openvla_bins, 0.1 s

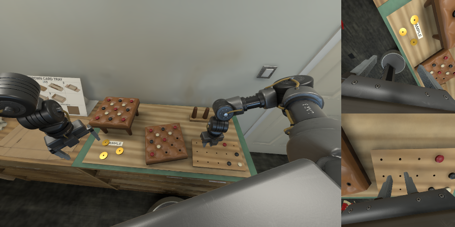R 222 188 711, -1 66 75, 99 -9 9, 32. L -367 140 497, 0 66 75, 71 -53 46, 110. Base. Head -16 49. Camera 749, 0 -66 -75

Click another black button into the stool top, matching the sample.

142 137 121 128 128 128 73 128 128 128 128 128 128 255 128 128 128 128 128
